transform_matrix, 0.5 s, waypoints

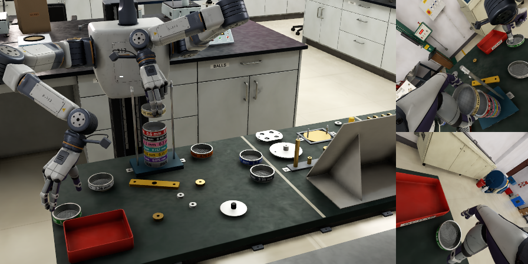R 620 -321 75, -6 -6 -100, 64 -77 0, 96, tips 15 -9 124, 24 102 125, 6 103 125, -10 40 66, -21 39 59. L 407 -1 226, 0 9 -100, -100 -2 0, 73, tips 15 -4 125, 24 -93 126, 6 -93 125, -10 -43 56, -22 -42 51. Base. Camera 1772 -300 800, -85 29 -43, 32 95 -1
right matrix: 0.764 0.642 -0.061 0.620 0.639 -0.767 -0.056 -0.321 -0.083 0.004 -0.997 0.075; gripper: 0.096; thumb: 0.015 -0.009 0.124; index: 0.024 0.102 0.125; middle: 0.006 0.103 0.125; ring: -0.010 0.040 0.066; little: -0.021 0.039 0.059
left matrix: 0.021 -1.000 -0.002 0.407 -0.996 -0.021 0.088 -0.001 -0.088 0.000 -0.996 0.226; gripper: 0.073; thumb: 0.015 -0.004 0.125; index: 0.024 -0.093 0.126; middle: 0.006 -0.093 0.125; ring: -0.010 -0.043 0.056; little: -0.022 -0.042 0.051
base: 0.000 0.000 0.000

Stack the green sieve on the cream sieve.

right matrix: 0.765 0.641 -0.062 0.619 0.639 -0.767 -0.057 -0.321 -0.084 0.004 -0.996 0.027; gripper: 0.072; thumb: 0.015 0.004 0.124; index: 0.024 0.091 0.126; middle: 0.006 0.089 0.125
left matrix: 0.020 -1.000 -0.003 0.407 -0.996 -0.020 0.089 -0.001 -0.089 0.001 -0.996 0.185; gripper: 0.059; thumb: 0.016 -0.025 0.124; index: 0.023 -0.083 0.126; middle: 0.006 -0.080 0.124; ring: -0.010 -0.044 0.055
